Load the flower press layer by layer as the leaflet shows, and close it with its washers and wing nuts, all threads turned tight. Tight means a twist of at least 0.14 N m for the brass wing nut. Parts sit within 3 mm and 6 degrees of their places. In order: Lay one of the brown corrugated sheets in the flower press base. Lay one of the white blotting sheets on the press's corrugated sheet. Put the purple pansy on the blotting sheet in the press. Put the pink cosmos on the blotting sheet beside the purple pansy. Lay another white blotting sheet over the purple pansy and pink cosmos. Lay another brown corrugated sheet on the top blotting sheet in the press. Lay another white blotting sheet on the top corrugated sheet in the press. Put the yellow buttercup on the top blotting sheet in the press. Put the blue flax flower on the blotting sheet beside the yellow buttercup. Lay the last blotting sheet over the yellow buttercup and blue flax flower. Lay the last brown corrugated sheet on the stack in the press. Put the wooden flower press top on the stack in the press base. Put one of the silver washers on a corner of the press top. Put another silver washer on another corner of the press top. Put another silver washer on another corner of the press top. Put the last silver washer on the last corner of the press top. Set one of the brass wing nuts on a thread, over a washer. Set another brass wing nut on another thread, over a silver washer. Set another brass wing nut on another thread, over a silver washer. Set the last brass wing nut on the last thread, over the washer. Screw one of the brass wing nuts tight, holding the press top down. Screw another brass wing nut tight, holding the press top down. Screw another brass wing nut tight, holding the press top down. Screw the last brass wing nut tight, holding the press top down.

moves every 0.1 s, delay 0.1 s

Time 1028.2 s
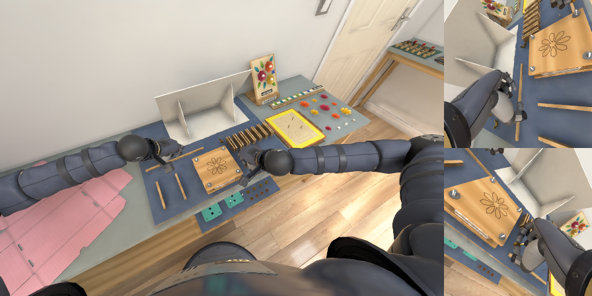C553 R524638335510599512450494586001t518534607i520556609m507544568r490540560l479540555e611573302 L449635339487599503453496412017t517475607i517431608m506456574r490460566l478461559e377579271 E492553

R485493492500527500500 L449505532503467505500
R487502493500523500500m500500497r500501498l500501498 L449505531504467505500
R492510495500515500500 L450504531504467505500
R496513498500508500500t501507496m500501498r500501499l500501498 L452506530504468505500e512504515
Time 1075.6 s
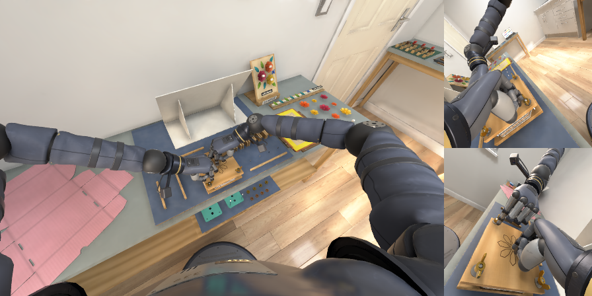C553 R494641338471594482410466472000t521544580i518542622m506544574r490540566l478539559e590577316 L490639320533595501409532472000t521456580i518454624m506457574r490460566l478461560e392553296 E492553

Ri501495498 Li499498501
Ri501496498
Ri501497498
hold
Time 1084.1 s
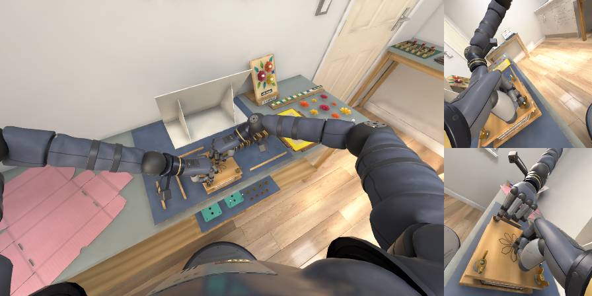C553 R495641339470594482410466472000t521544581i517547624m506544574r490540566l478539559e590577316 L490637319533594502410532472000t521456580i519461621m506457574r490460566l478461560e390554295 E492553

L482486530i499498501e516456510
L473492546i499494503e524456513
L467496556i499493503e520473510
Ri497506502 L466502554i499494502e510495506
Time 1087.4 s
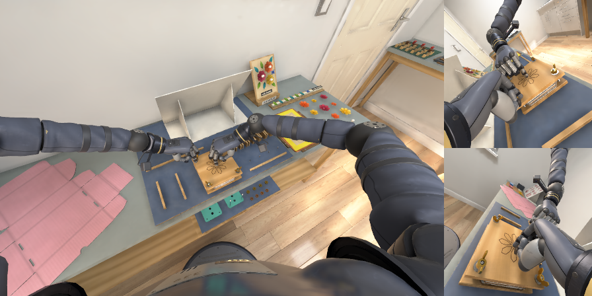C553 R495641339470594482410466472000t521544581i517548624m506544574r490540566l478539559e590578316 L470638340534594501410533472000t521456580i517448626m506457574r490460566l478461560e390550295 E492553

Ri498506502 L506501528
Ri498504501 L516502521i499500500
Ri498506502 L522502506i499499501
Ri498504501 L518501491
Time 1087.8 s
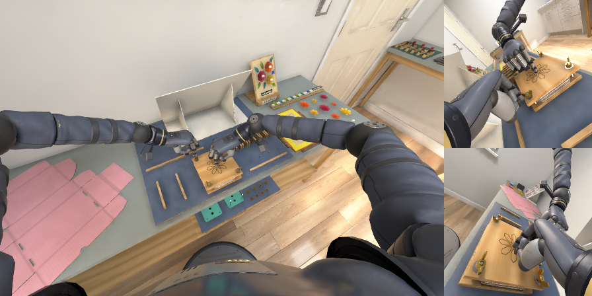C553 R495641339471594482410466472000t521544581i517547624m506544574r490540566l478539559e590577316 L473639349534594501410532472000t521456580i518455623m506457574r490460566l478461560e396551299 E492553

Ri498503501 L508501478i499498501
L495501476
L484502482i499499500
Ri499500500 L479502496
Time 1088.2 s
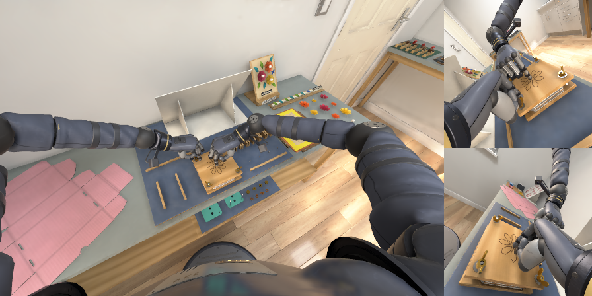C553 R495641339470594482410466472000t521544581i517547624m506544574r490540566l478539559e590577316 L475638342533594501410532472000t521456580i517451625m506457574r490460566l478461560e392551297 E492553

Ri499499499 L480502511i500502499
Ri500498499 L489501523
Ri500496499 L501501529i500503499
Ri500496499 L512501525i500502500
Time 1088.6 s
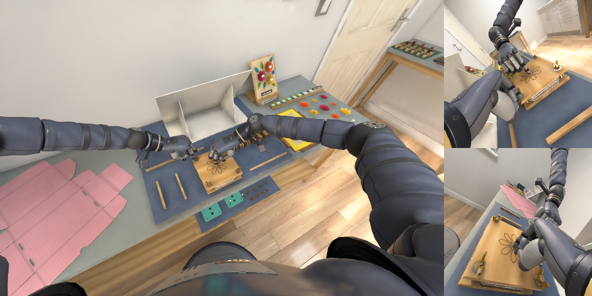C553 R494641339470594482410466472000t521544581i518546623m506544574r490540566l478539559e590578317 L469639344534594501410533472000t521456580i517452624m506457574r490460566l478461560e391550296 E492553

Ri500496498 L521502512
L521502496i500499500
Ri500497498 L514501482i499498501
L502500477
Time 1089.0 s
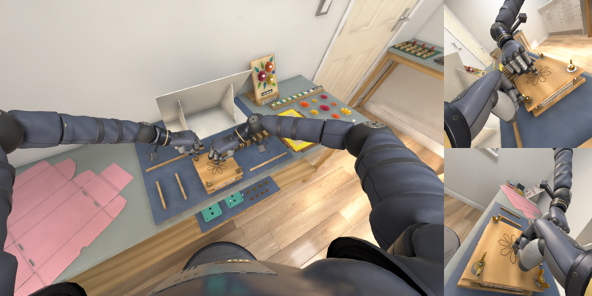C553 R494641338471594482410466472000t521544581i518544623m506544574r490540566l478539559e590578316 L475639348534594501410532472000t521456580i518457623m506457574r490460566l478461560e396551299 E492553

Ri500498499 L489501478i500499500
L481502489i500499500
L478502504i500501499
Ri500497499 L485501518i499497500
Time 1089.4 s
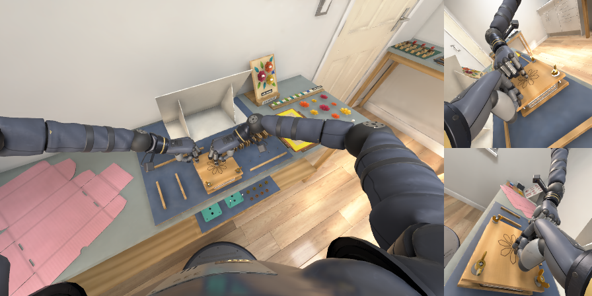C553 R494641339471594482410466472000t521544581i518544622m506544574r490540566l478539559e590578317 L471639340534594501410533472000t521456580i517449625m506457574r490460566l478461560e390551294 E492553

Ri500496499 L497501526i500503499
Ri501496498 L506502525i500504499
Ri501495497 L509502517i500503499
L508501508
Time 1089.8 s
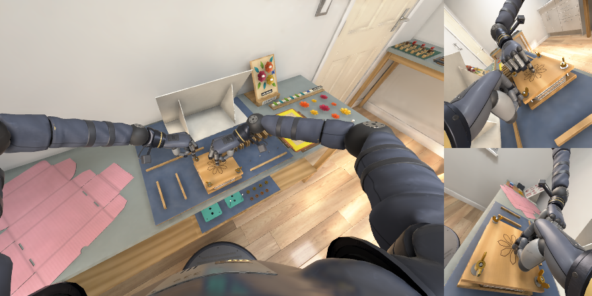C553 R494641339471594482410467472000t521544581i518543622m506544574r490540566l478539559e590578317 L470639347534594501410533472000t521456580i518455623m506457574r490460566l478461560e393551297 E492553

Li500501500
hold
Li500501500
Ri501495498
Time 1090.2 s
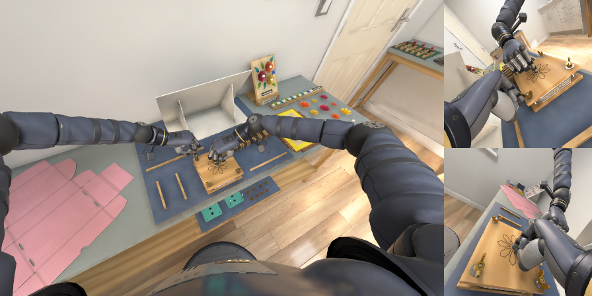C553 R494641338471594482410466472000t521544581i518542621m506544574r490540566l478539559e590578317 L472639349534594501410533472000t521456580i518458622m506457574r490460566l478461560e395552298 E492553

hold
Ri501494497 L501502502i500499500
Ri501493497
L501502502i499498501
hold
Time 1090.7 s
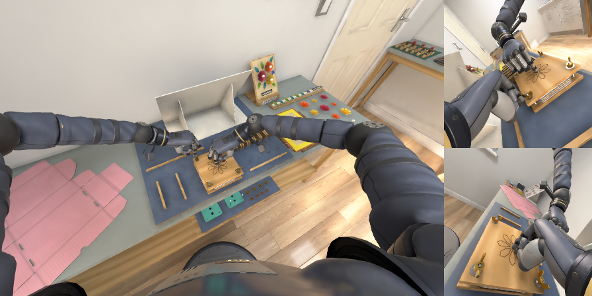C553 R494641338471594482410467472000t521544581i519541622m506544574r490540566l478539559e590577317 L472639349534594501410533472000t521456580i519459621m506457574r490460566l478461560e395552299 E492553

hold
Ri501495497 L509502500
L516502498i499497501
Ri501496498 L517502496
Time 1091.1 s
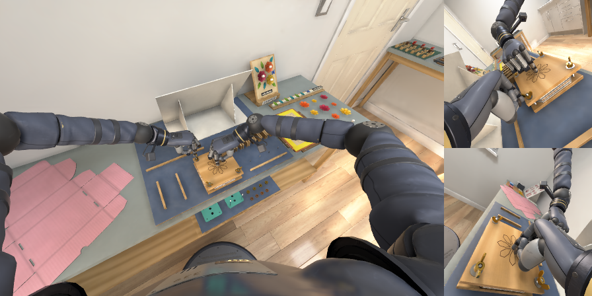C553 R494641338471594482410467472000t521544580i519540622m506544574r490540566l478539559e590577317 L473639349534594501410533472000t521456580i518459622m506457574r490460566l478461560e396552299 E492553

L514501493
Ri500496498 Li498492503
L510501493
Li498490504
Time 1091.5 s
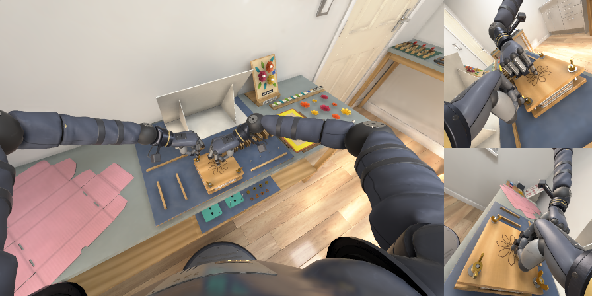C553 R494641338471594482410467472000t521544580i520539621m506544574r490540566l478539559e591577316 L476639348533594502410532471000t521456580i519464619m506457574r490460566l478461560e397552299 E492553

Ri500496498 Li497488505
Ri499498499 Li497487506
Ri499499499
Ri500498499
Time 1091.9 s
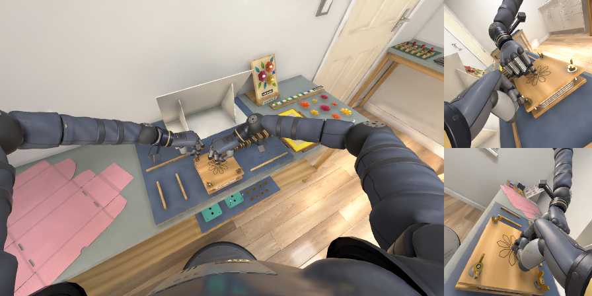C553 R495641338471594481410467472000t521544580i519538620m506544574r490540566l478539559e591577316 L476639348533594502410533471000t521456580i519464619m506457574r490460566l478461560e397552299 E492553

Ri500499500 L508502495
Ri499499500 L502502497i497487505
Ri500498499 L497502500
Ri500499499 L494502502i498488505
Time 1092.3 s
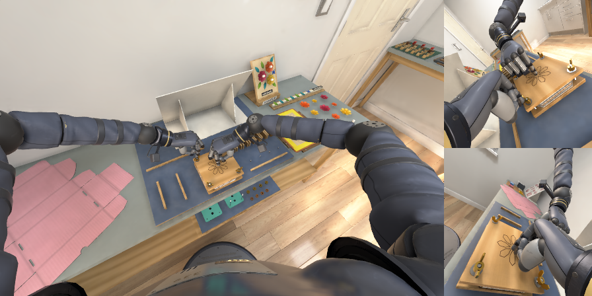C553 R495641338471594482410467472000t521543581i518540622m506544574r490540566l478539559e590577316 L475639348534594502410533472000t521456580i519460620m506457574r490460566l478461560e396552299 E492553

Ri499499499 L493502504i498490504
Ri499500499 L495502504i498492503
Ri498500500 Li500501500
L499501502i500502500
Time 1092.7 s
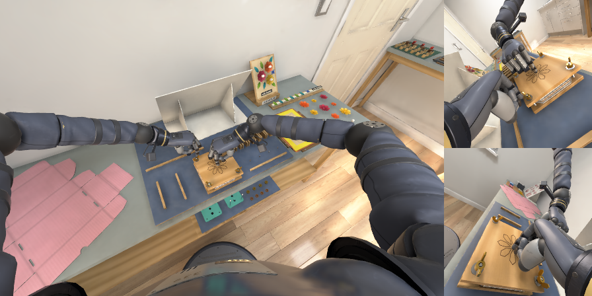C553 R494641339471594482410467472000t521544581i518541622m506544574r490540566l478539559e590577316 L472639349534594501410533472000t521456580i517449625m506457574r490460566l478461560e395552299 E492553

Li501504499
hold
Ri498500500 L500501502
Ri498501500
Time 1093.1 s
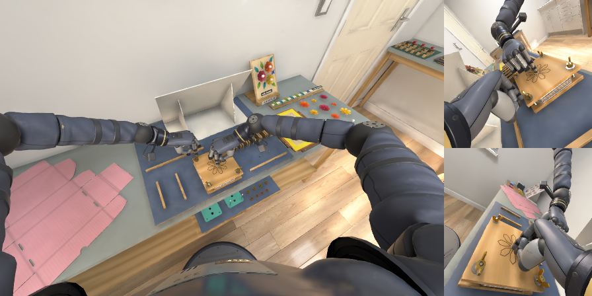C553 R494641338471594482410467472000t521544580i518541622m506544574r490540566l478539559e590577316 L472639349534594501410533472000t521456580i518453624m506457574r490460566l478461560e395552298 E492553

hold
Ri497504501
Ri496505501
Ri496506501
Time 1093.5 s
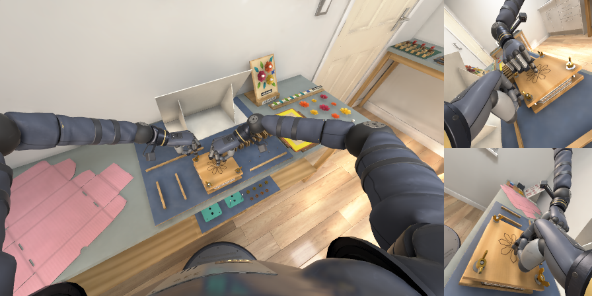C553 R495641339471594482410467472000t521543581i518543623m506544574r490540566l478539559e590577316 L472639349534594501410533472000t521456580i518453624m506457574r490460566l478461560e395552298 E492553

Ri496506501
Ri496506501 L504502500
Ri495506501 L511502498
Ri495506501 L513501496
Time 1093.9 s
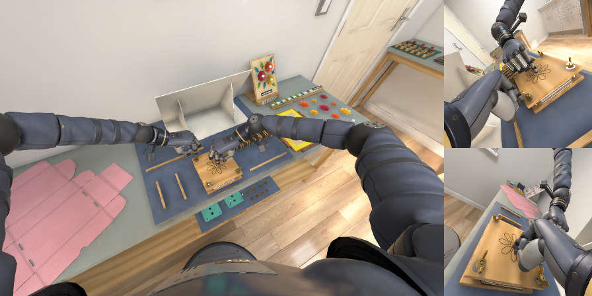C553 R495641339471594482410467472000t521543581i518544623m506544574r490540566l478539559e590577316 L473639348534594501410533472000t521456580i518454624m506457574r490460566l478461560e395552299 E492553

Ri495507501 L512501494
Ri495508502 L511501493i499497501
hold
Li499495502
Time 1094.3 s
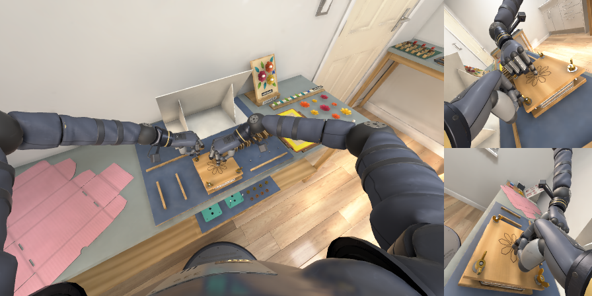C553 R495641338471594481410467472000t521543581i518544623m506544574r490540566l478539559e591577316 L476639348533594502410532471000t521457580i518459622m506457574r490460566l478461560e396552299 E492553

Ri494509502 Li499493502
Ri494510502
Li498491503
Ri494511503 Li498491503
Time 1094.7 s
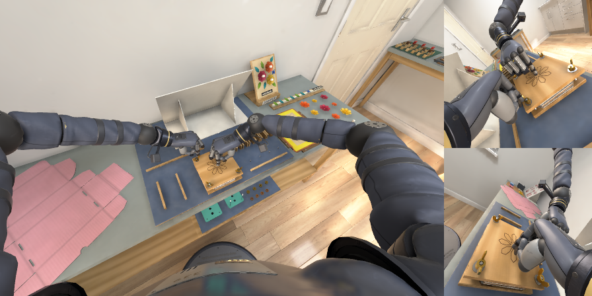C553 R495641338471594481410467472000t521543581i518544623m506544574r490540566l478539559e591577316 L476639348533594502410532471000t521457581i518459622m506457574r490460566l478461560e396552299 E492553

L503501496i498490503
R501516499 L497501499i498489504
R501517499 L492501501
R500516499i494510502 L490501502i498489503
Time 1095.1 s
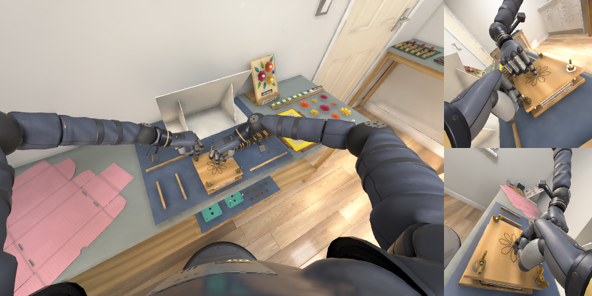C553 R495641338471594481410467472000t521544581i518545624m506544574r490540566l478539559e590577316 L474639348533594502410533472000t521457581i518455623m506457574r490460566l478461560e396552299 E492553

R500508499 L491494503i498490503
R499498498i494509502 L495487503i500498501
R501484496i494510502 L509485496i501504499
R508470494i495506501e515480499 L526488487i501506498
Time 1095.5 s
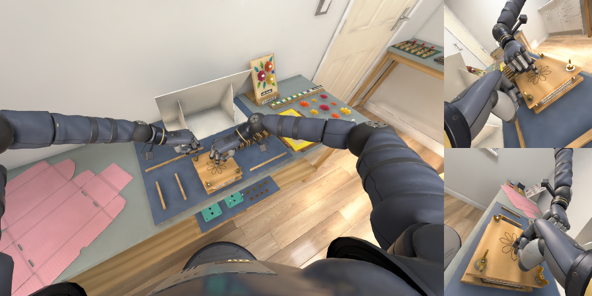C553 R495640338472594481410467472000t521544581i517551625m506544574r490540566l478539559e591577315 L471636348534594501410533472000t521456580i516445626m506457574r490460566l478461560e394549297 E492553

R528474487i500496499 L541493480i500505499
R546489478i501493498 L549499478
R549501476i501493498 L541509481i500501500
R541507480e532495474 L527518487
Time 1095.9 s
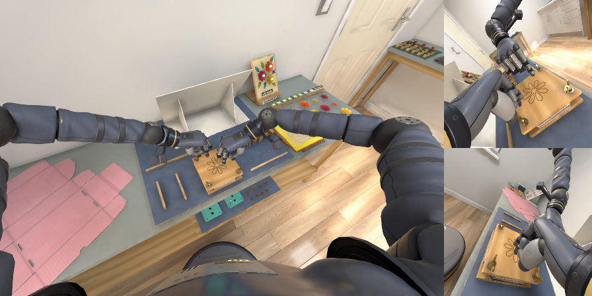C553 R509631331472594482410468472000t521544581i517550625m506544574r490540566l478539559e607570307 L489633340534594501410532472000t521456580i517453624m506457574r490460566l478461560e399549301 E492553

R524514488 L512521494
R508518496 L502521498
R500514499 L499518500
L499515500
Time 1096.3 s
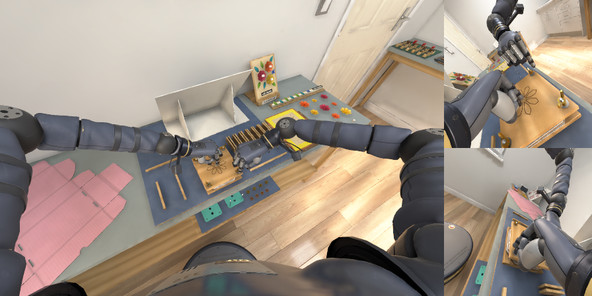C553 R518637326472594482410468472000t521544581i517548625m506544574r490540566l478539559e611571303 L494641338534594501410533472000t521456580i517452625m506457574r490460566l478461560e401556302 E492553

L498516500
L498516500
hold
hold
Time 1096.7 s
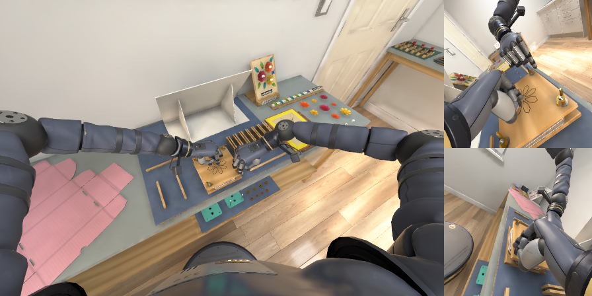C553 R517638327472594482410468471000t521544581i517548625m506544574r490540566l478539559e611572304 L494641339535594502410534472000t521456580i517452625m506457574r490460566l478461560e401557302 E492553

Li500501500
R501501502
R501501503
R501502504
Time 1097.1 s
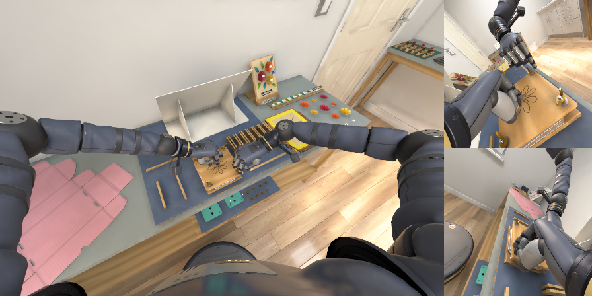C553 R518638327472594482410468471000t521544581i517548625m506544574r490540566l478539559e611572304 L494641338535594502410534472000t521456580i517452625m506457574r490460566l478461560e401557302 E492553

hold
hold
R499501502
R495501502
R489501503
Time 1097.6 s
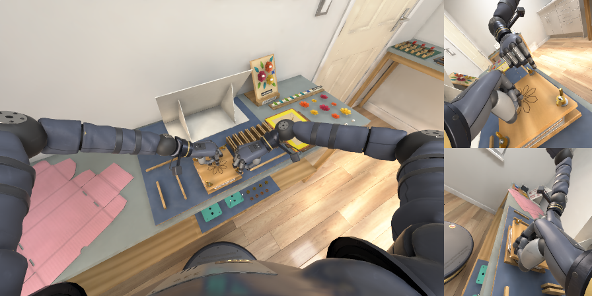C553 R518638327472594482410468471000t521544581i517548625m506544574r490540566l478539559e611572304 L494641338535594502410534472000t521456580i517452625m506457574r490460566l478461560e401557302 E492553

R486500511
R488500519 L498516500i500499500
R499501525
R511501525e496498504
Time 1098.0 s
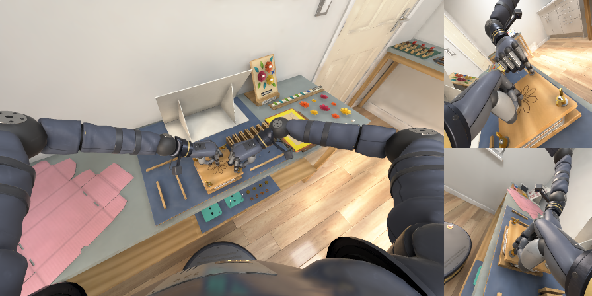C553 R513638331472594482410468471000t521544581i517547624m506544574r490540566l478539559e606573307 L494641339535594502410534472000t521456580i517452625m506457574r490460566l478461560e401557302 E492553

R520502515i500498499e505497497
R522502501i500498499e513497490
R515502486500500500500e515497488
R505501477i501497499e514495489
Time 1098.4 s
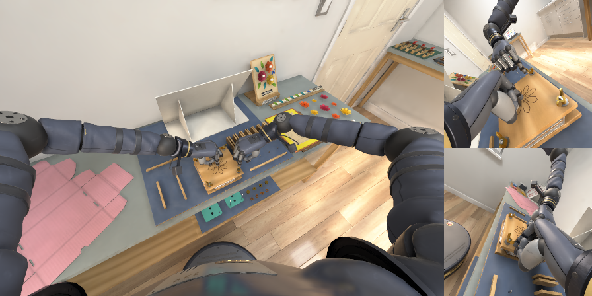C553 R520638335472594482410468472000t521544581i517551625m506544574r490540566l478539559e609572305 L495641338535594502410534472000t521456580i517452624m506457574r490460566l478461560e401557302 E492553

R492501478i501496499
R481501485i500497500
R478501501i500499500
R482501515i500502501
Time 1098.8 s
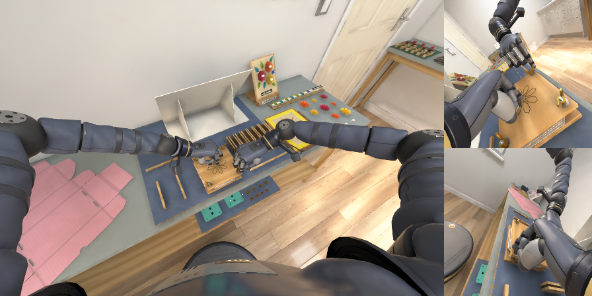C553 R517638327472594482410468471000t521544581i518543623m506544574r490540566l478539559e610571304 L494641339535594502410534472000t521456580i517453624m506457574r490460566l478461560e401557302 E492553

R493501525 Li499498501
R505501528i499503501 Li499497501
R517501521i499502501
R523502508e510495493 Li500499500
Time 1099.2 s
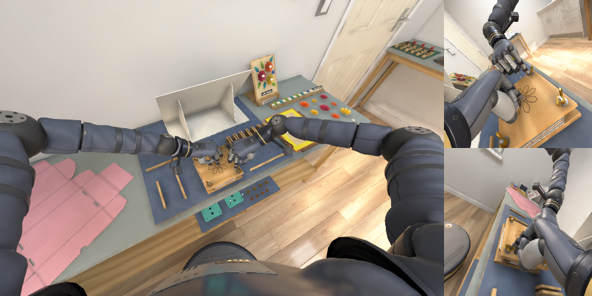C553 R514638334472594482410468471000t521544581i518548625m506544574r490540566l478539559e605573308 L495641339535594502410534472000t521456580i517451625m506457574r490460566l478461560e401557302 E492553

R520502492e515494489 Li500500499
R510502481i500498499e515495488 Li500501499
R496502477
R485501481i500498499
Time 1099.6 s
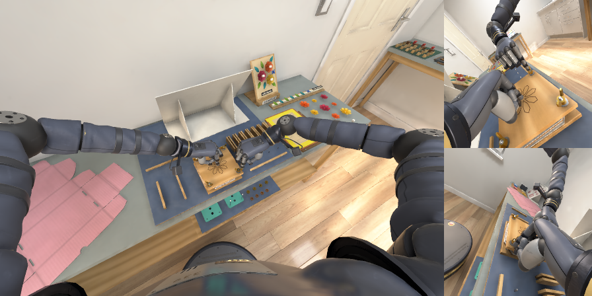C553 R520638331472594483410468472000t521544581i517547624m506544574r490540566l478539559e611571304 L494641338535594502410534472000t521456580i517453624m506457574r490460566l478461560e401557302 E492553

R479501495
R479501509 Li500498500
R488501522i499502501 Li499497500
R500501528
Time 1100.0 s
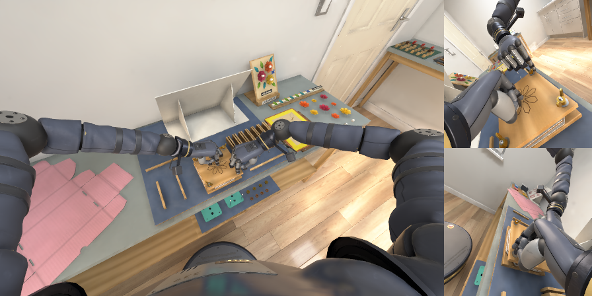C553 R513638329472594482410468471000t521544581i518544623m506544574r490540566l478539559e606573307 L494641339535594502410534472000t521456580i517452624m506457574r490460566l478461560e401557302 E492553

R513501525e497498503 Li499496501
R521502514i500499499e506495497
R521502498i500498499 Li499496501
R515502484i501496499
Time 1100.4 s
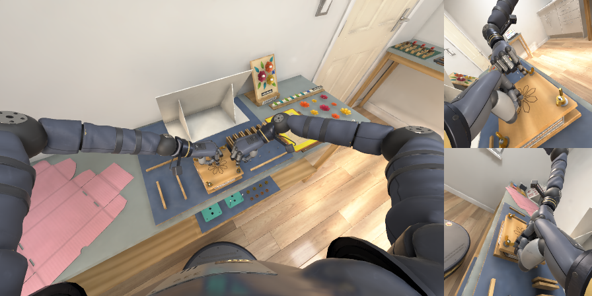C553 R517638336472594482410468471000t521544581i517549625m506544574r490540566l478539559e606573308 L495641338535593502410534472000t521456580i517451625m506457574r490460566l478461560e401557302 E492553

R502501478i500497499 Li499495501
R490501479i501494498
R481501489i500498499 Li499494501
R478501503i500499499
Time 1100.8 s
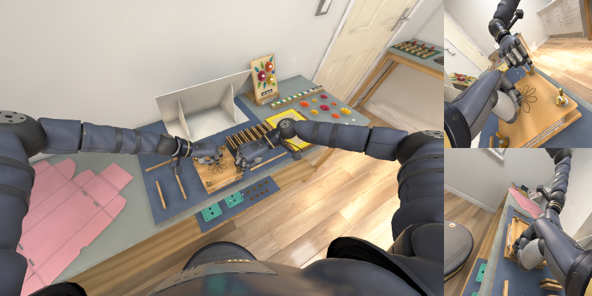C553 R519638328472594482410468471000t521543580i518543623m506544574r490540566l478539559e611572304 L494641338535594502410534472000t521456580i517452625m506457574r490460566l478461560e401557302 E492553

R484501518 Li499493501
R495501527i500501500e486500512
R509501527i500502500 Li499493501
R519502521
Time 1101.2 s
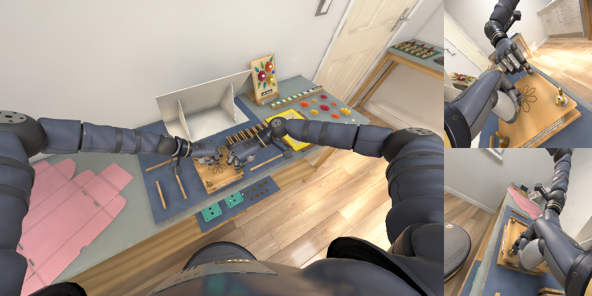C553 R513638332472594482410468471000t521543581i518544623m506544574r490540566l478539559e606573308 L494641339535594502410534472000t521456580i517450625m506457574r490460566l478461560e401557302 E492553

R523502506i500501500 Li499494501
R519502490
R507502480 Li499493501
R495502478i499502501
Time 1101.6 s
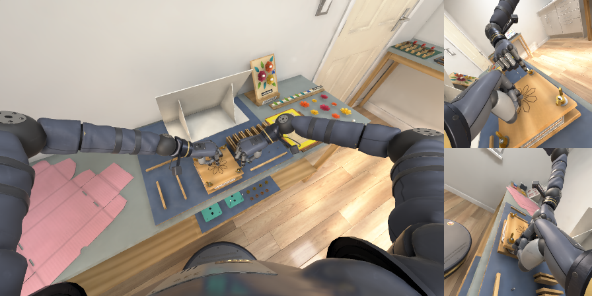C553 R520639334472594482410468472000t521543581i518544623m506544574r490540566l478539559e609572305 L494641338535594502410534472000t521456580i517451625m506457574r490460566l478461560e401557302 E492553

R489502486 Li499492501
R490501496i499504501
R494501501i499506502 Li498492501
Ri499505502 Li498491502
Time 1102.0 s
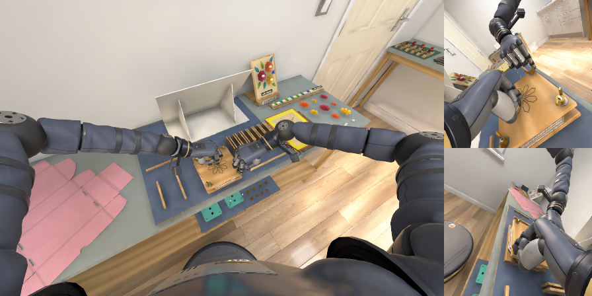C553 R517639328472594482410468471000t521543581i518544623m506544574r490540566l478539559e610573304 L494641338535594502410534472000t521456580i517451625m506457574r490460566l478461560e401557302 E492553

R499501502i498508502
Ri498507502
Ri498508502
Ri498509503
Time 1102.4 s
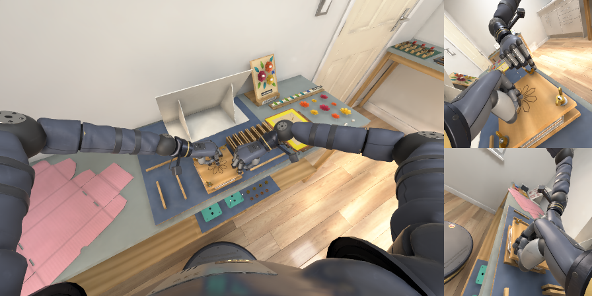C553 R517639327472594482410468471000t521544581i517547624m506544574r490540566l478539559e610573304 L494641338535594502410534472000t521456580i517450625m506457574r490460566l478461560e401557302 E492553

Ri498509502 Li498491502
Ri499503501
Ri499502500
R499501503i500500499
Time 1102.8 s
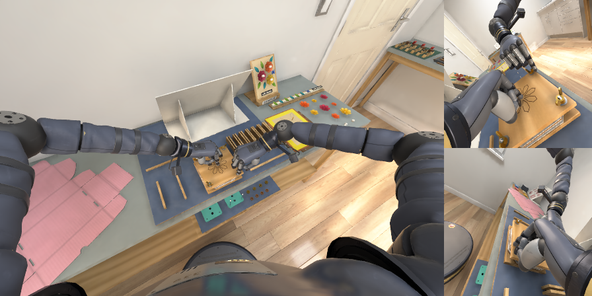C553 R517639327472594482410468471000t521544581i516552626m506544574r490540566l478539559e610573304 L494641338535594502410534472000t521456580i517450625m506457574r490460566l478461560e401557302 E492553

R495501506i500499500e495497506
R490502509i500499500
R489501511
R491501513
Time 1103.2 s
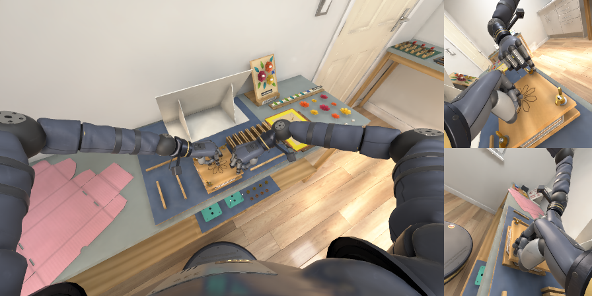C553 R514639328472594482410468471000t521544581i518545623m506544574r490540566l478539559e608572306 L494641339535594502410534472000t521456580i517450625m506457574r490460566l478461560e401557302 E492553

R493501513i499505502
hold
Ri498508503
hold
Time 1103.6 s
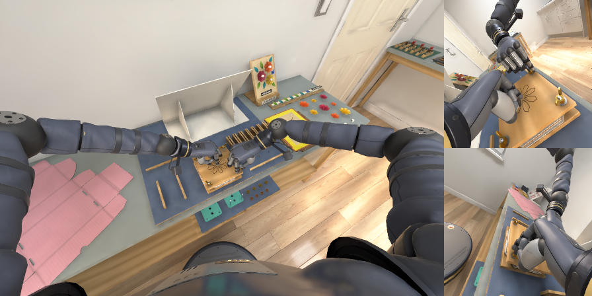C553 R513639329472594481410468471000t521543580i519540622m506544574r490540566l478539559e606573308 L494641339535594502410534472000t521456580i517450625m506457574r490460566l478461560e400557303 E492553

Ri498510504
Ri498511504
R498501511i498512504
R502501508i497513504
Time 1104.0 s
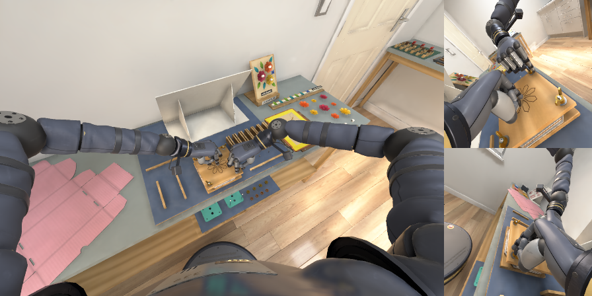C553 R513639329472594481410468471000t521543580i518541622m506544574r490540566l478539559e606573308 L494641339535594502410534472000t521456580i517450625m506457574r490460566l478461560e400557303 E492553

R506501504i497514504
R509501502i497513504
R510500501i497513503
R508492501i498511502
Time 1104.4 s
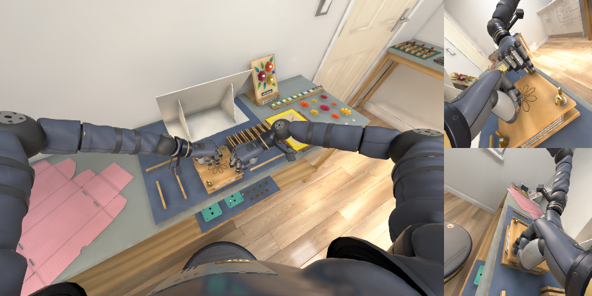C553 R516638328472594482410468471000t521544581i517552626m506544574r490540566l478539559e610572305 L494641338535593502410534472000t521456580i517449625m506457574r490460566l478461560e401557302 E492553

R502484504i500501500
R493484519i501495499
R484489536i501494498e477498521
R477495549e465501528
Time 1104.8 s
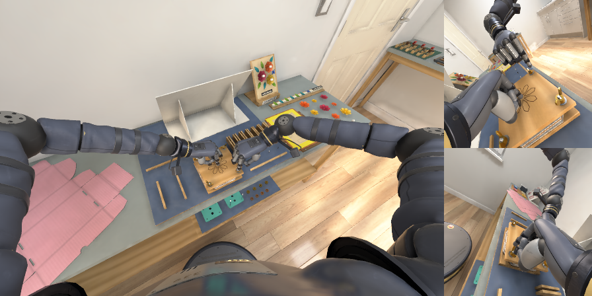C553 R515632333472594482410468471000t521544581i517550625m506544574r490540566l478539559e606570309 L494641339535594502410534472000t521456580i517449625m506457574r490460566l478461560e401557302 E492553

R475500554e457504529
R478505548e458507524
R483510538e463507518 Li499492501
R491516522
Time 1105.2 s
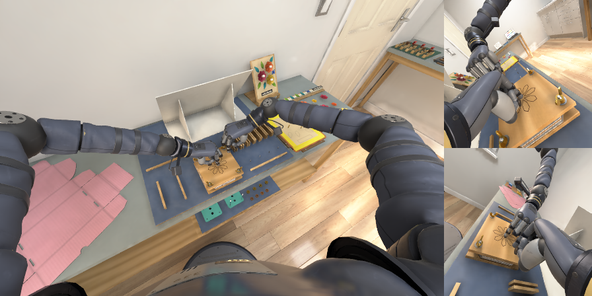C553 R506632351472594482410467471000t521544581i517548624m506544574r490540566l478539559e593572317 L494641338535593502410534472000t521456580i517449625m506457574r490460566l478461560e401557302 E492553

R498518509
R502513503
R502506502
hold
